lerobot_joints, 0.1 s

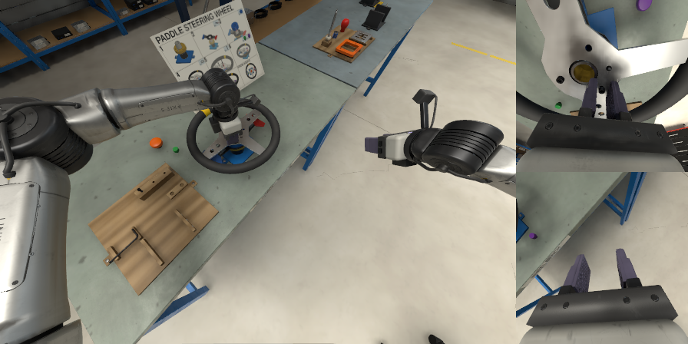R joints 99 74 -96 126 -115 61 47, 507 -330 183, 63 13 -76, 20 -98 0, 44. L joints 99 23 -105 85 -80 80 -4, 580 88 117, 0 0 -100, -90 -44 0, 18. Torso joints 294. Base. Head 0 63. Camera 223 0 565, 45 0 -89, 0 -100 0
{"right_j1.pos": 98.5, "right_j2.pos": 74.5, "right_j3.pos": -95.9, "right_j4.pos": 125.9, "right_j5.pos": -115.1, "right_j6.pos": 60.6, "right_j7.pos": 46.9, "right_grip.pos": 47, "left_j1.pos": 99.0, "left_j2.pos": 22.7, "left_j3.pos": -104.5, "left_j4.pos": 84.9, "left_j5.pos": -80.5, "left_j6.pos": 80.1, "left_j7.pos": -3.9, "left_grip.pos": 19, "t1.pos": 293.8, "forward.pos": 0.0, "left.pos": 0.0, "turn_left.pos": 0.0, "pan.pos": -0.1, "tilt.pos": 63.0}

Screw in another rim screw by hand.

{"right_j1.pos": 98.6, "right_j2.pos": 74.5, "right_j3.pos": -95.8, "right_j4.pos": 125.9, "right_j5.pos": -115.0, "right_j6.pos": 60.6, "right_j7.pos": 46.9, "right_grip.pos": 47, "left_j1.pos": 100.4, "left_j2.pos": 22.5, "left_j3.pos": -106.6, "left_j4.pos": 85.2, "left_j5.pos": -79.4, "left_j6.pos": 78.4, "left_j7.pos": 26.2, "left_grip.pos": 19, "t1.pos": 293.4, "forward.pos": -0.1, "left.pos": 0.0, "turn_left.pos": 0.0, "pan.pos": -0.1, "tilt.pos": 63.0}
